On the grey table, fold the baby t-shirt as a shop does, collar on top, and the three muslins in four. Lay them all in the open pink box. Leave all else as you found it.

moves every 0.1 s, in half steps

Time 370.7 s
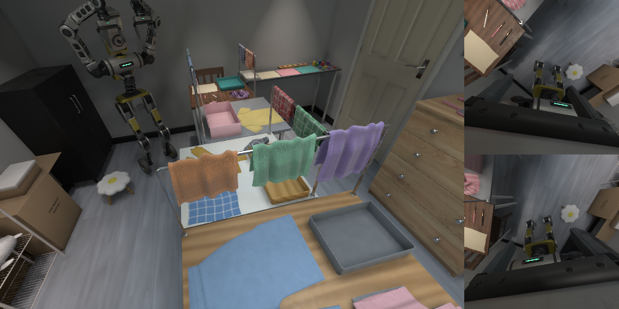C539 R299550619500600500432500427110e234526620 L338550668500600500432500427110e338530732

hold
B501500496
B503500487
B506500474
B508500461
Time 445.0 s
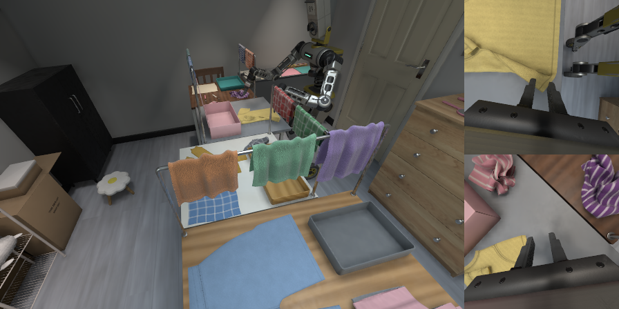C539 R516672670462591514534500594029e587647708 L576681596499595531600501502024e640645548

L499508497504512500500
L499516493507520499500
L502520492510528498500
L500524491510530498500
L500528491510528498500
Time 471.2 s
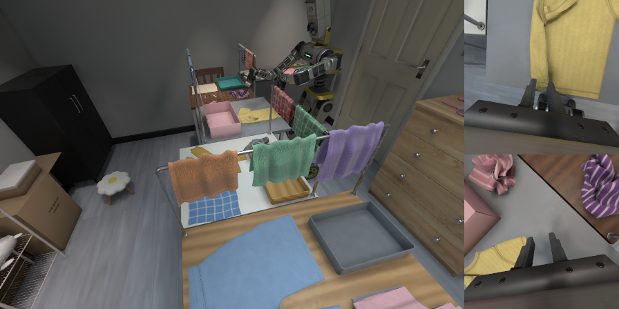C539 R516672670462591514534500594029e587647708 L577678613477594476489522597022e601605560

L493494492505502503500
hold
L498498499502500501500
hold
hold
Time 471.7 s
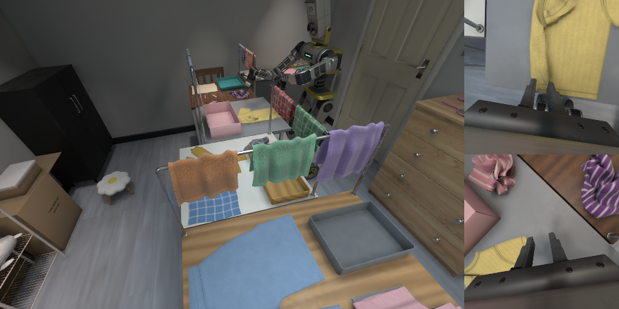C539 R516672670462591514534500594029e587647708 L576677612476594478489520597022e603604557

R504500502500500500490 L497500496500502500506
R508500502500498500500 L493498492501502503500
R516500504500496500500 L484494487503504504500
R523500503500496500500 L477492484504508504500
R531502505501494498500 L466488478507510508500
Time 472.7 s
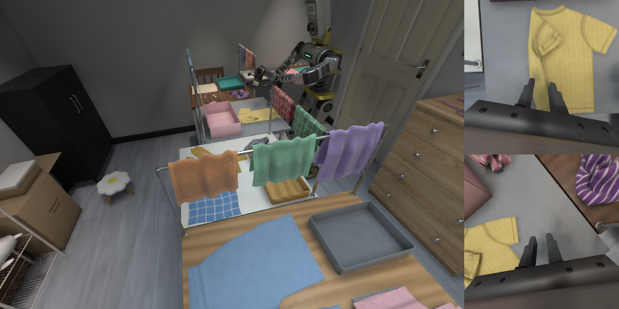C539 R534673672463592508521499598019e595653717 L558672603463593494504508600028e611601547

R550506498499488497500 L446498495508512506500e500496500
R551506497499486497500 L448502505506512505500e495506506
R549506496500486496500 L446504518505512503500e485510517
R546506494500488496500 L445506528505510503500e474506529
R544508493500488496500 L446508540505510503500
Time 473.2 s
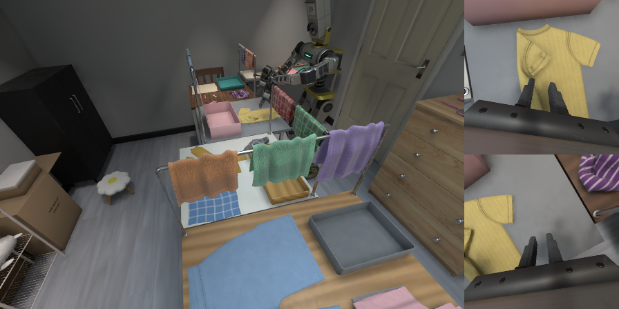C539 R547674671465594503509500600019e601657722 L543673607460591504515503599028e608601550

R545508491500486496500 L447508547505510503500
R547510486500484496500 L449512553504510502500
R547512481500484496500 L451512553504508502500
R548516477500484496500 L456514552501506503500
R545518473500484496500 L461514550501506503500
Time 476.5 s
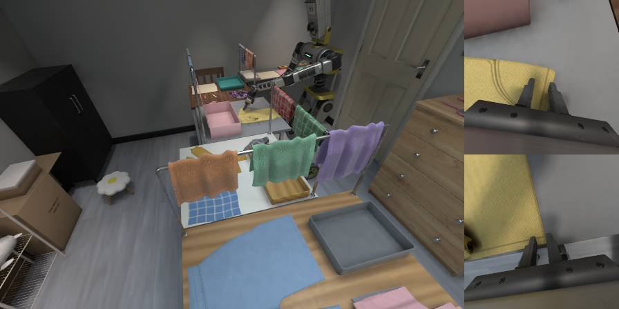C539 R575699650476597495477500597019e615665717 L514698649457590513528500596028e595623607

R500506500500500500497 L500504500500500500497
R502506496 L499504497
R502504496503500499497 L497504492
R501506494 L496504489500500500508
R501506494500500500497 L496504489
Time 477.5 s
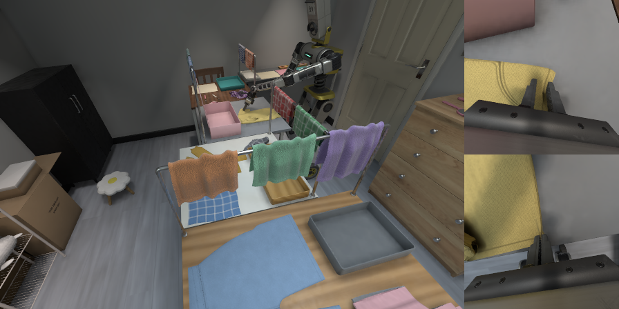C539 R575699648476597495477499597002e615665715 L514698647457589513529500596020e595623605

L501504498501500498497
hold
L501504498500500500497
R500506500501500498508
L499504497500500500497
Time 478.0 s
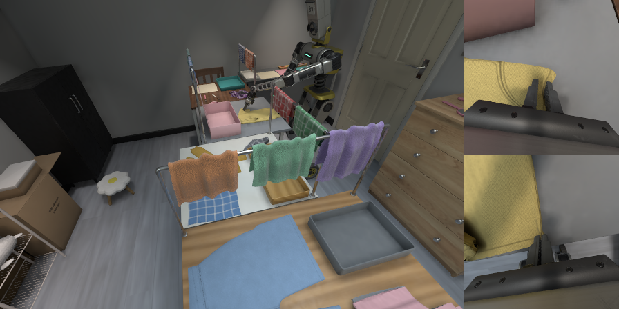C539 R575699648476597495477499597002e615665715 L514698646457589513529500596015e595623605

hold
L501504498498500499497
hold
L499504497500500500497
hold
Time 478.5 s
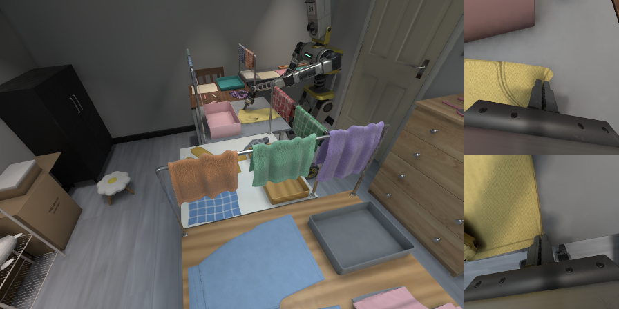C539 R575699648476597495477499597002e615665715 L514698646457589513529500596004e595623605

hold
R501506498500500500504e490496506
Re466484519 L501504498499498497497
Re446472527
R500504500e439464527 L499504497500500500500
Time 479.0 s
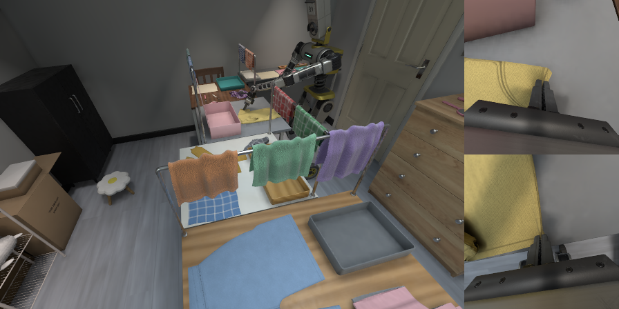C539 R576699647475597495477499597002e608662718 L514698646458590513528500596003e595623605

Re438458525 L501504498500500500504
Re438454520
Re440450517
Re443448511
Re445446506
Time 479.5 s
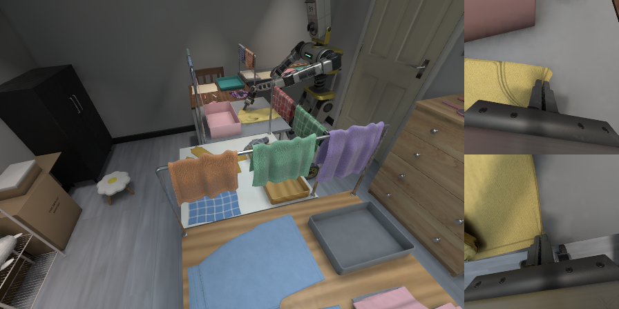C539 R576699647475597495477499597002e592649722 L514698646457589513529500596003e595623605

Re447444502
Re450442497
Re453438492
Re457436487
Re460436482
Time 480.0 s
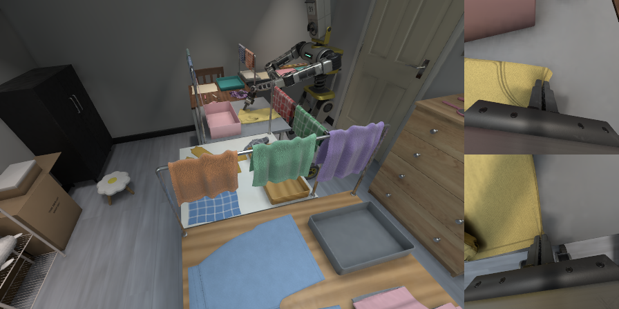C539 R576699647476597495477499597002e578633720 L514698646457590513529500596003e595623605

Re463434477
Re471442478
L499502497
R500502500 L500498496500498500500
R500498500 L501490494500496500500
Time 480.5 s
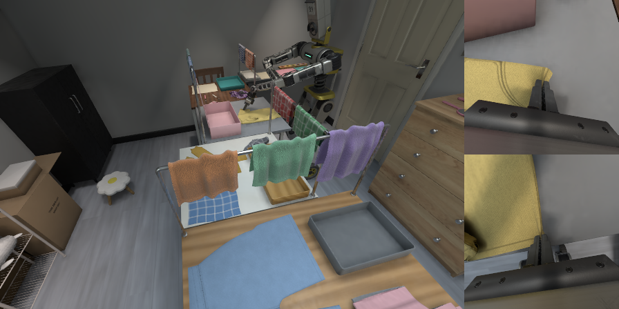C539 R576699647476597495477499597002e573622716 L514698646457590513528500596003e595623604

R501494498 L502484492500496500500
R499490497499500502500 L502478492500494500500
R500488496 L501474489500492500500
R501486494499500502500 L503470486500490500500e491472473
R503484490 L505468482501486498500
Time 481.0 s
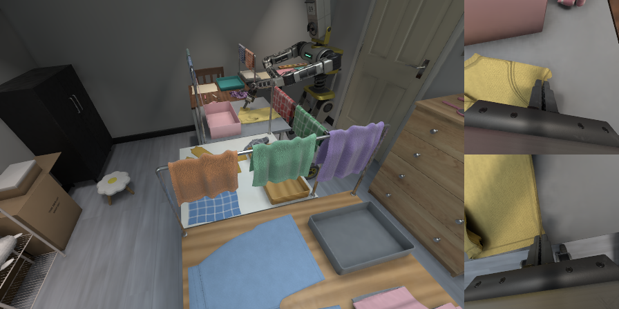C539 R576696647475597495477500597002e572621716 L514691643456589510521500598003e593618598

R503482490501500503500 L506466479501484498500
R501482489503500504500 L506466474502484496500
R503484486504500504500 L506468470504482496500
R504484484506500505500 L506472470504482496500
R502486483506500505500e495488466 L507474468504482496500
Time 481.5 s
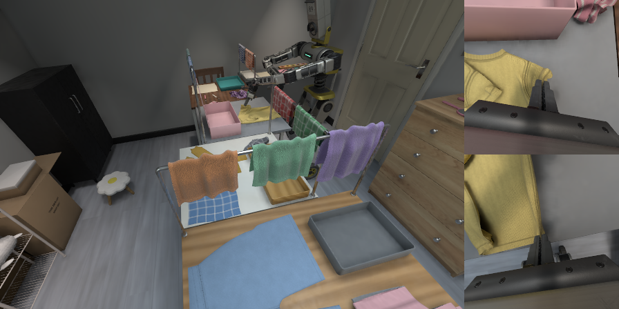C539 R576691643472596498477496597002e571619711 L516682636458590505505497600003e592612589

R502490483507498504500 L509478469506480496500
R504492484509498505500 L508482466505480498500
R505492485508500506500 L508486466505480498500
R503494486508500506500 L509488464505480498500
R504496484511500505500 L509492464505480498500
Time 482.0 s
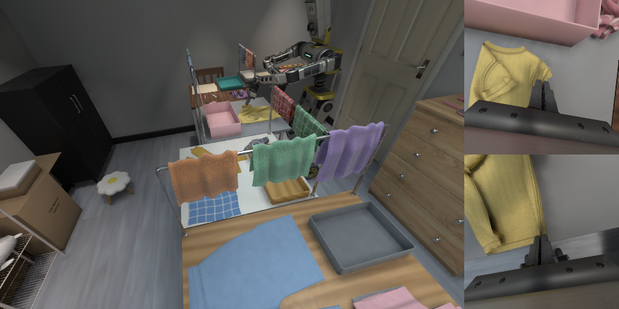C539 R577689639467594504477487597002e571618701 L519678627459591502486491599003e593609579

R504498484511500505500 L508494466505480498500e508490471
R505500485509500505500 L506498465504480500500e505492476
R505502487508500506500 L506504465504482500500e508498475
R505504487508498506500 L508508466507482499500
R503506486509498505500 L508512466507480499500
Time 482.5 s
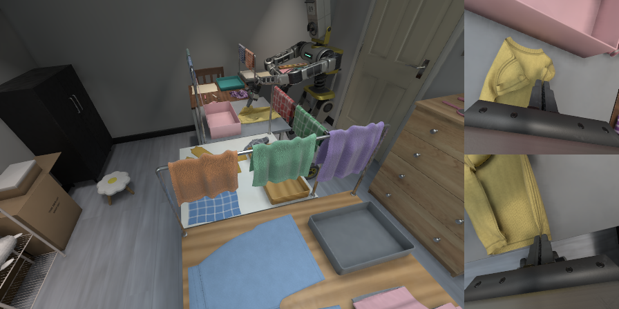C539 R579689634462591513478478595002e573618691 L521678617459591500468486594003e596608572

R503506486509500505500 L507514468506480501500
R504506488508500506500 L506514470506482501500
R504508488508498506500 L506516470508482502500
R503510490511498505500 L506522470507480504500
R503510490511498505500 L506526470506480505500
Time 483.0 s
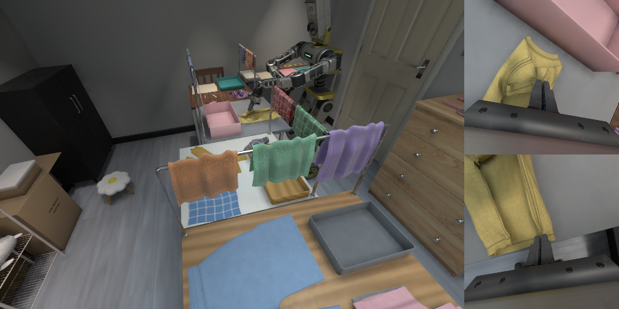C539 R579691631457588520478468592002e576620683 L523682608458591498452480585003e599611565

R503510490511498505500 L507526472508482506500
R503510490509500505500 L506526474509484505500
R503510490509500505500 L505522478510486507500
R502508492509498505500 L504520484510488507500e514508482
R503508495507498504500 L502516487510490507500
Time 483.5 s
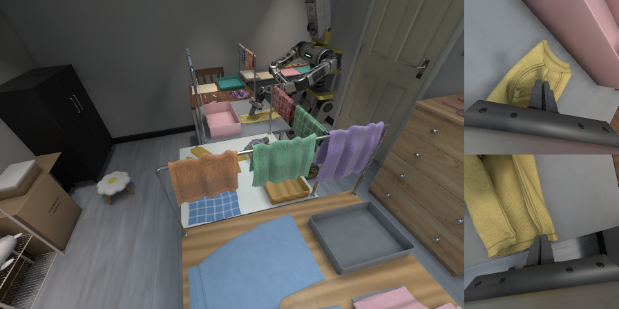C539 R580694629452583528479459589002e580622675 L524689602453588499441469575003e603615560

R502508496505500503500 L502512492508492506500
R501506498505500503500 L504512493506494505500
R502504496 L503508495504496504500
R501502498502500501500 L499504497504496502500
R500502500502500501500 L498504499502498501500
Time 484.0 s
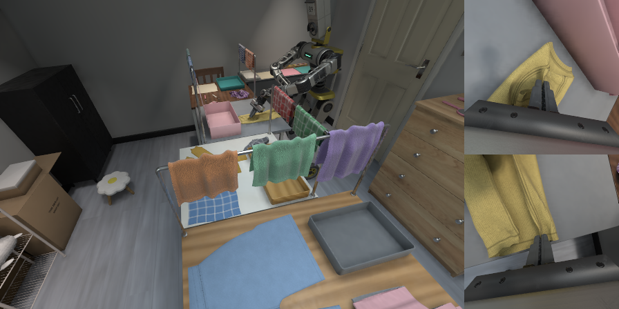C539 R580695628451581531480455587002e582623673 L525691600449586501439463570003e606618558

L500502500
hold
hold
hold
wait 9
R500500496500500500520 L502502496500500500519
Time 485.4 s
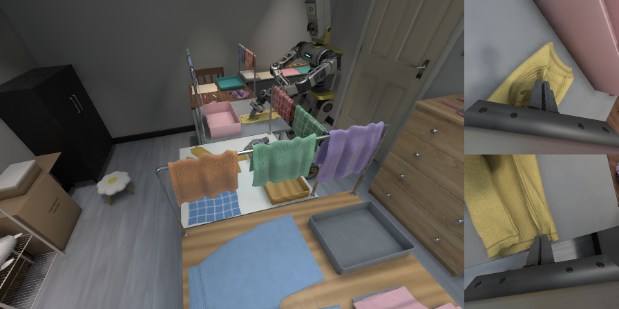C539 R580695628451581531480454587002e582623672 L525691600449586501439462570003e606618558

R502498492 L502502492
R502496487 L504500488
R502492483498500499500 L507496486498500499500
R502484483491500500500 L509490482496504496500
R501476485485498499500e486480511 L510484480491506491500
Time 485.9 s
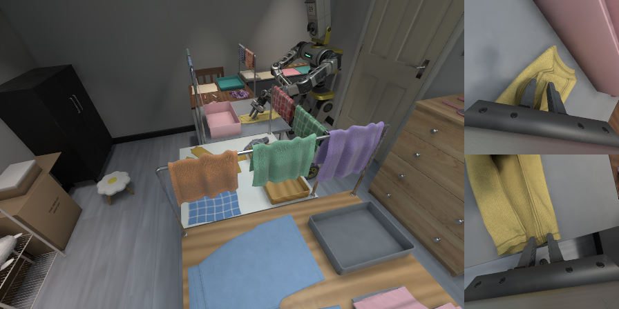C539 R581693624451582529480457588022e583623671 L526691596450587501439464571022e607617555

R497474492485498499500 L508482484490506493500
R495476497485498499500 L507482486491508495500
R493478501485498499500 L508482484491508495500
R492478503487496500500 L507482486491510495500
R491478504487496498500 L508484488493510496500
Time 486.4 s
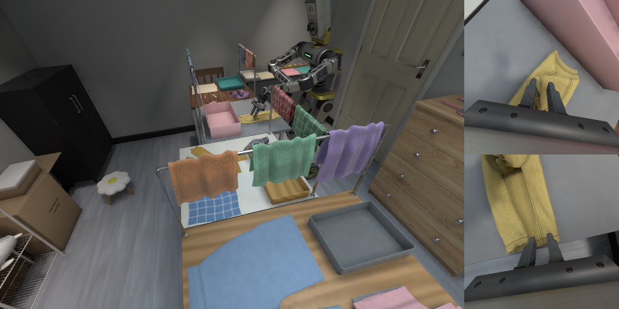C539 R580686623451586515477470593022e577618677 L529686592455589497443474578022e608612553

R489478508487496498500 L506482488492510498500
R487480512487496500500 L505480489492512498500
R487480513485494499500 L505482489493512496500
R486480520487494498500 L505482489493512496500
R484482523487494498500 L506482492492514498500
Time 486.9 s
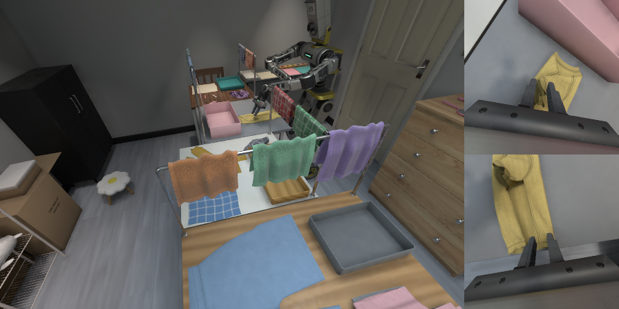C539 R576681627452588502472483594022e572614689 L530680589456590495452481586022e609608550

R482484522489494499500 L505484494495514497500e501480494
R485488521491494500500e487480543 L503486495496512498500
R489492517494496499500e492486534 L502490496496508498500
R493494510496498498500e495492522 L503494499498506499500
R497498505498498499500
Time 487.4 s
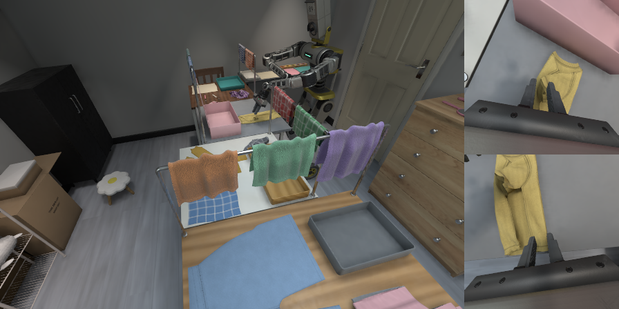C539 R573677632453588492467491594022e569611699 L531677588457590496461486591022e609605549

R499500502 L500500500500500500500
hold
hold
Le503514499
Le511536496
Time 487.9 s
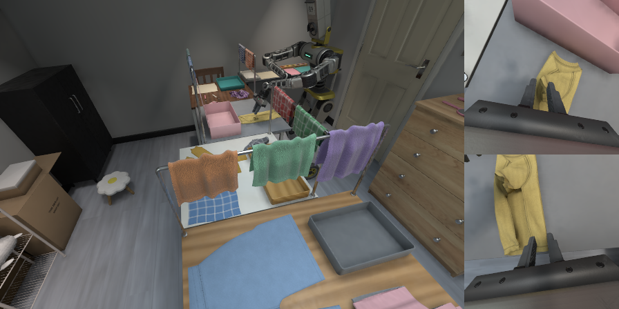C539 R572677632453588492467491594022e569610700 L531677588457590496461486591022e610606549

Le515550496
Le516552499
Le516554504
Le516556508
Le514552512
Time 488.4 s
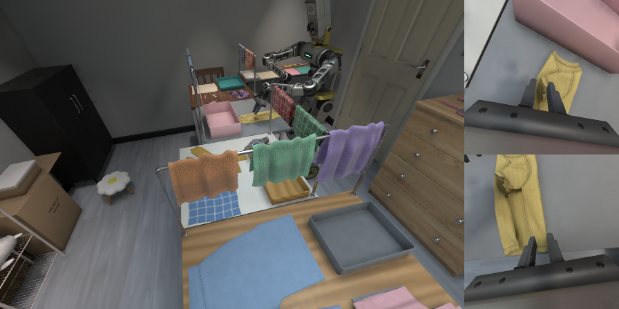C539 R572677632453588492467491594022e569610700 L532677588457590496461486591022e614620549

Le512550515
Le512552520
Le513552522
Le513550527
Le511548530
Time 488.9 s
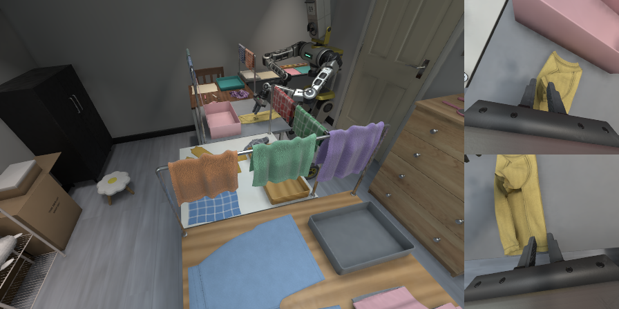C539 R572677632453588492467491594022e569610700 L531677588457590496461485591022e618634555

Le511548535
Le511546541
Le510544543
Le508540547
Le507536548
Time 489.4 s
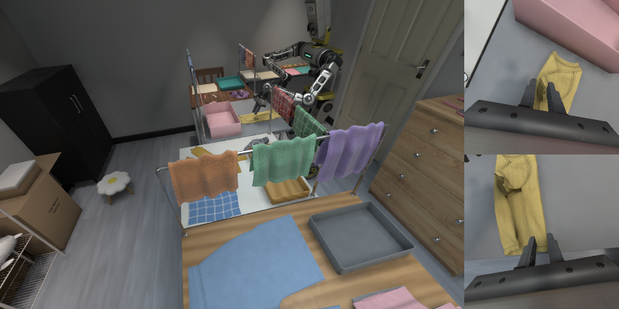C539 R572677632453588492467491594022e569610700 L531677588457590496461485591022e620647566

hold
Le501508512
hold
hold
hold
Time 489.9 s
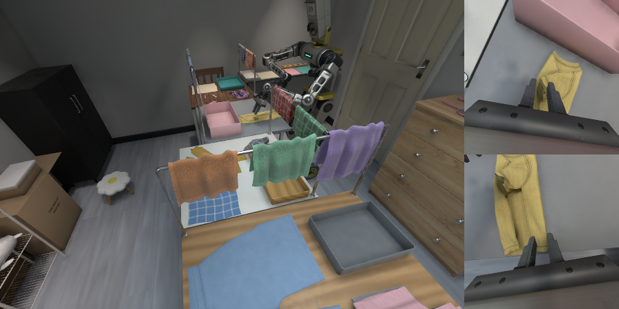C539 R572677632453588492467491594022e569610700 L531677588457590496461486591022e621650570

Re504520506
Re510548516
Re517564520
Re522568518
Re526568515
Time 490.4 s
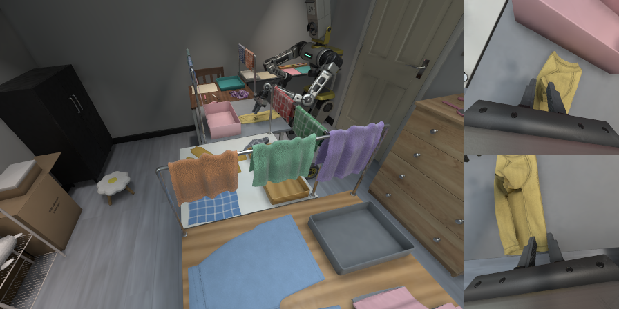C539 R573677632453588492467491594022e573623703 L531677588457590496461486591022e621649570

Re529566513
Re533562510
Re536560505
Re535554502
hold
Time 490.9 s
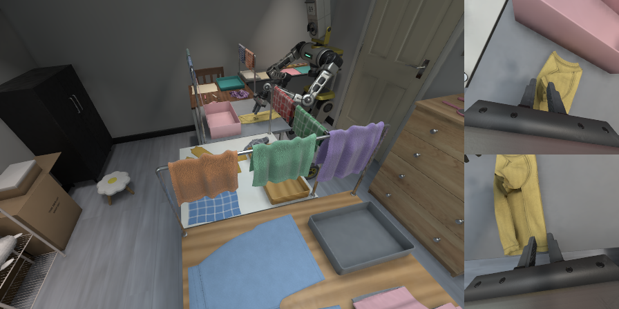C539 R572678632453588492467491594022e582640706 L531677588457590496461486591022e621650570

hold
R500500500
hold
hold
R496500500500500500504 L498498499500502500504
R488498501498498499500 L496498498499504502500
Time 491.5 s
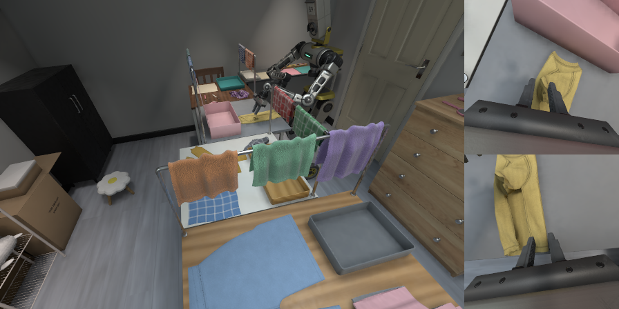C539 R572677632453588492467491594026e582640706 L531677588457590496462486591026e621649570

R477494502496494500500 L493496496499506502500
R465492503496492500500 L493496496497508501500
R453488503494490499500 L488492494496512503500
R445488502491488500500 L486492493497516505500
R440488499491486500500 L483492494497516505500
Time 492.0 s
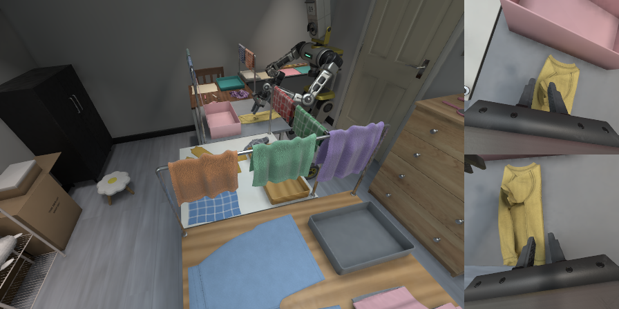C539 R560675632455587482458497591026e580637713 L528675586454589499472487595026e620648569

R438488498493486501500 L483492494496516504500
R438488498493488501500 L482492495496518504500
R439490496491488500500 L482492495497518505500
R438490493491488500500 L482492495498518504500
R439492492494486499500 L482492495498518504500
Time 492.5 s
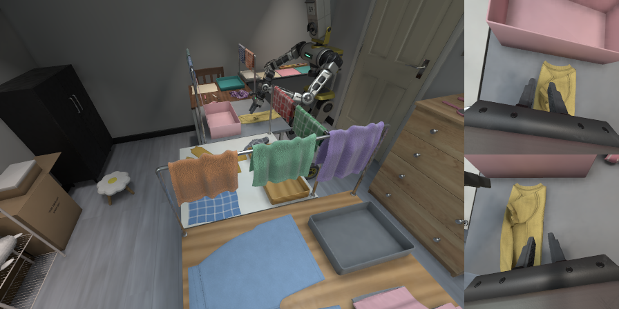C539 R543672631457586470447503585026e578633718 L523673585451587504490489599026e618645567

R440494490494486499500 L482494495498518504500
R439496487493488501500 L481496497500518504500
R440496485495490502500 L480494499500518504500
R440498485496488500500e488482483 L479494498498518504500
R441498484494488499500e488482478 L479496501499518502500
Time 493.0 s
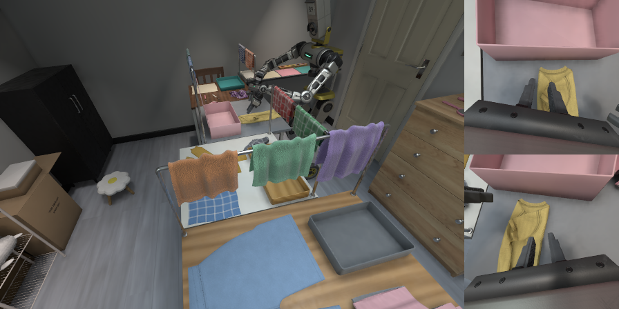C539 R526671627462584461438508578026e575629715 L518672584449585512507490599026e615642566

R443498480494490499500 L479496503499518502500
R442498477496490500500 L479496503500518504500
R443498476496490500500 L479496503500518504500
R446498475496490500500 L480498503499518502500
R448498474497490501500 L479496505499518502500
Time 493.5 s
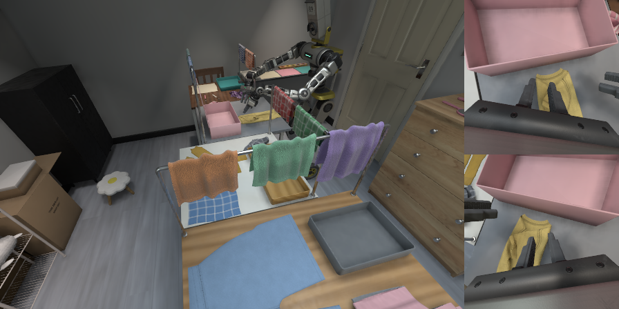C539 R510670620467582454430512571026e573625704 L512671585450584521525491596026e611637567

R455500477497492501500 L481498506501516503500
R464500482497494501500 L487498504501512503500
R477500488 L492498503500508500500
R486498493499498502500 L493498501500504500500
hold
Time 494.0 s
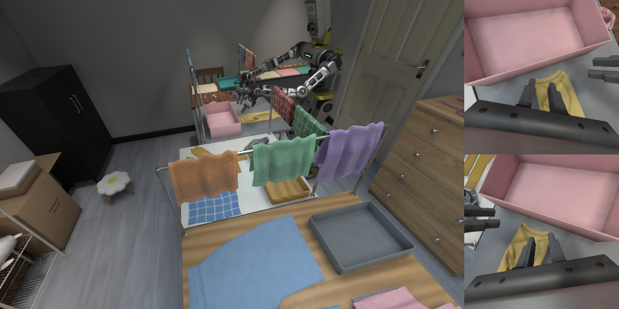C539 R503670617468581451427512567026e573621692 L509670586451584525533491594026e607634569

R498502499500500500500
hold
R500500500
L500502500
R500510500e499506502 L500510500e501510498
R500526500e499522502 L500524500e501524498
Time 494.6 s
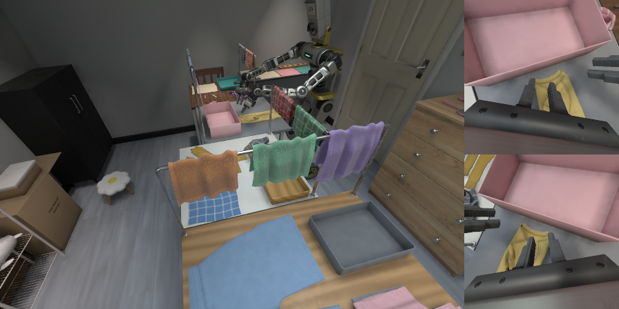C539 R503671616468581451427512567026e573621692 L509671586451583525533491594026e607635569

R499540502e500538500 L500540500e500538500
R500548500e501544498 L500548500e501544503
R500550500e502544496 L500550500e501544503
R500544500e501542498 L500544500e500540500
R500538500e500540500 L500540500e500540500
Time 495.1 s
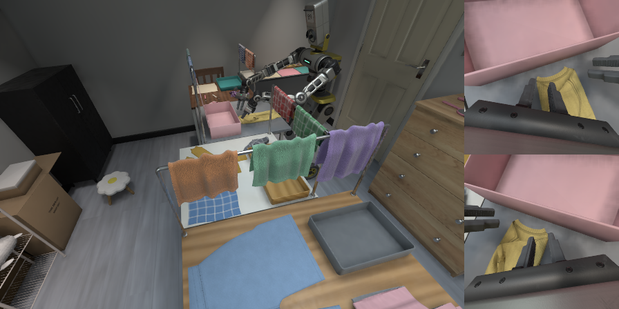C539 R503684617468581451427512567026e574633691 L509684586451584525533491594026e607646570

R500538500e500540500 L500538500e500540500
R500532500e499538502 L500532500e499538497
R500520500e498526504 L500518500e499528497
R500504500
hold
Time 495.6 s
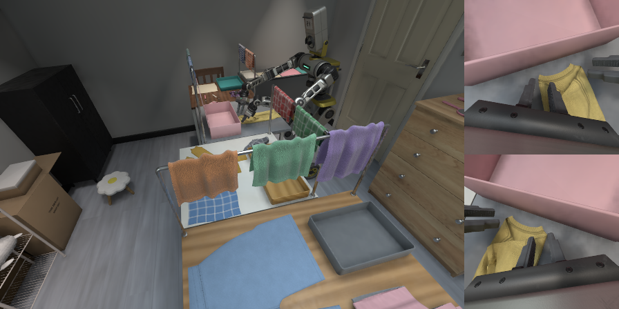C539 R503690616468581451427512567026e573641692 L509690586451584525533491594026e607654569

hold
hold
hold
R501504498 L501504503
R501506498 L500506504
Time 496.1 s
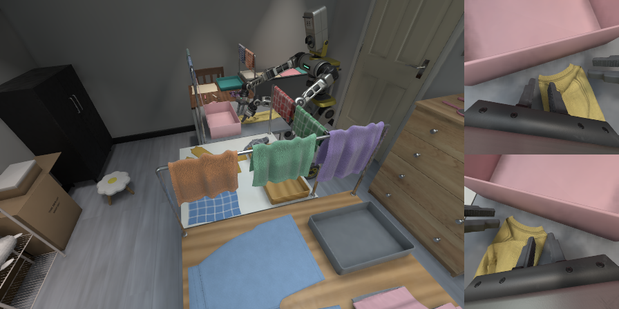C539 R503691616468581451427512567026e573640692 L509690586451584525533491594026e607654569

R502510496 L499510506500502500500
R504512497 L498514508
R504514497 L498516508
R502516496 L499514506
R502516496 L498516504
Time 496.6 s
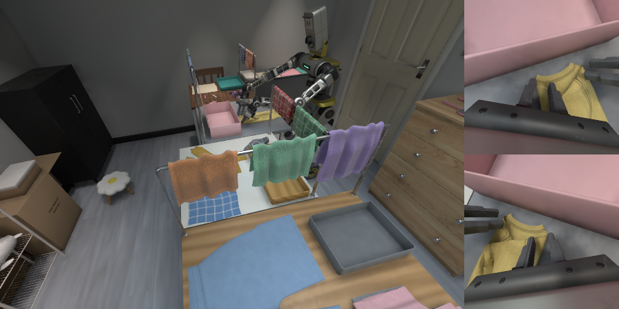C539 R503694616468581451427512567026e574642690 L508694588451584526534491594026e607655571

R501514498 L498516504
R501514498 L500516504
R501514498 L501516503
R501512498 L500514500
R501508498 L500508500
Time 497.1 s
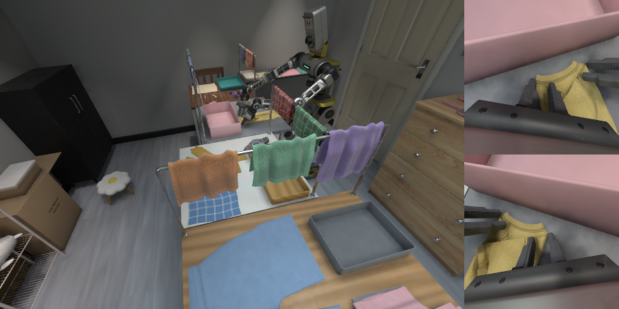C539 R504698615468581451427512567026e575643689 L508698589451583526534491594026e607656572

hold
hold
hold
R500504500500500500497 L502506501498500499497
R503502499 L503506504
R504502496 L503506504500500500497
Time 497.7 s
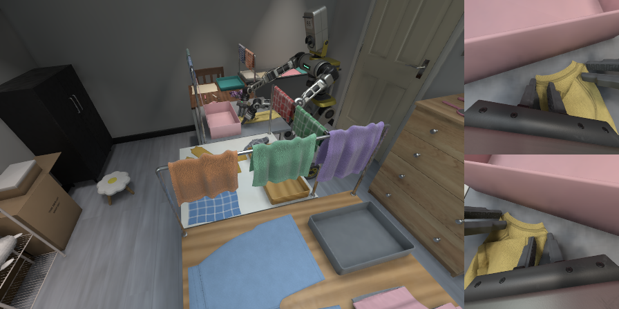C539 R504698615468581451427512567023e575643689 L508698589451583525534492594020e607656572

R504502496501500498497 L502506505
R504502496 L502506505499500497497
R502502496500500500497 L504506506
R502502496 L503506504500500500497
R501502498500500500497
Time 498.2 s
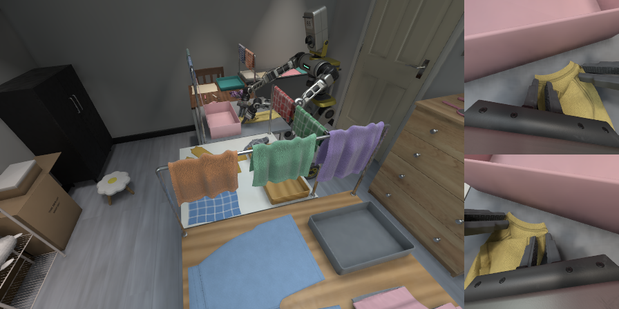C539 R505698614468581451427512567014e575644689 L509698590450583525534492594014e608657572

L500506500501500498497
R499502502500500500497
L501506498498500499497
R497504501500500500497
L501506498501500498497
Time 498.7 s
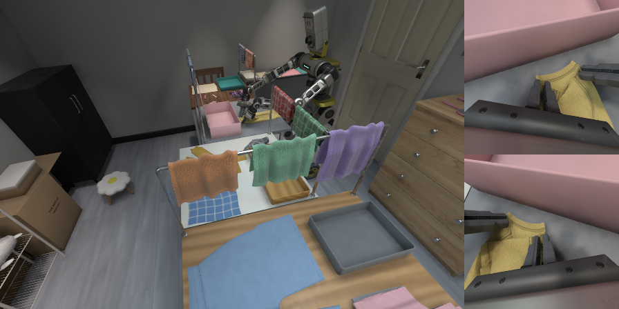C539 R505698614468581451427513567007e575644689 L509698590451583525534492594004e608657572

R498504499501500498497 L501506498501500498500
hold
hold
hold
L501506498498500499508
R500504500502500501508
